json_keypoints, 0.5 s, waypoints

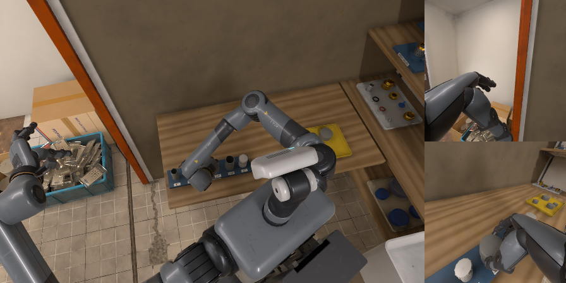R 445 -40 80, 42 11 -90, 13 -99 -6, 30, tips 16 15 123, 26 78 125, 6 45 63, -14 43 56. L 564 372 572, 51 -53 -67, -86 -37 -36, 96, tips 17 13 122, 29 -106 123, 6 -107 125, -18 -107 121. Camera -19 228 1208, 42 -29 -86, -59 -80 -2
{"right": {"points": [394.7, -53.5, 187.8, 441.9, -15.6, 81.3, 448.5, -64.8, 78.3], "thumb": [16.4, 15.1, 123.4], "index": [26.3, 77.5, 124.7], "middle": [5.6, 45.2, 63.1], "ring": [-13.6, 43.1, 56.5]}, "left": {"points": [502.4, 436.5, 652.3, 514.0, 350.9, 550.8, 613.5, 393.9, 592.2], "thumb": [16.9, 12.6, 122.0], "index": [29.1, -106.0, 123.5], "middle": [5.6, -106.9, 124.6], "ring": [-18.0, -107.0, 121.0]}}

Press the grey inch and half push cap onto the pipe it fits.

{"right": {"points": [396.0, -53.0, 192.5, 442.9, -23.0, 84.8, 447.5, -57.2, 82.8], "thumb": [20.3, 51.1, 113.4], "index": [23.3, 41.5, 112.9], "middle": [5.6, 45.2, 63.0], "ring": [-13.5, 43.2, 56.5]}, "left": {"points": [504.5, 436.3, 652.1, 516.0, 350.8, 550.6, 615.5, 393.8, 591.8]}}
